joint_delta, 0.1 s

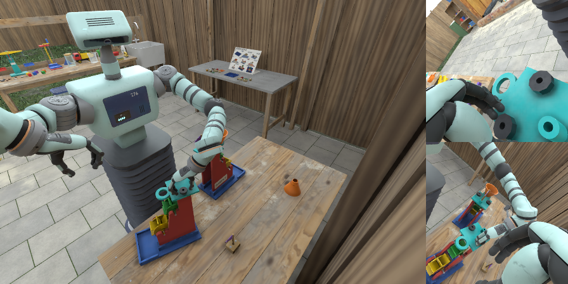R joints 80 76 -42 86 -94 121 96, 437 -282 561, -9 -2 -100, 9 100 -3, 34, tips 13 16 104, 20 63 105, 6 62 105. L joints 76 22 -59 67 133 -93 -39, 469 -50 310, 0 -2 -100, 50 87 -2, 39, tips 13 -14 104, 20 -66 105, 5 -66 105. Torso joints 316. Base. Camera 886 -314 867, -57 58 -59, 73 69 -3

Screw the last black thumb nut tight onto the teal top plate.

R500500501502500500502501t500500500i500500500m500500500 L479562479627363658681501t500501500i500500500m500500500 B500500500
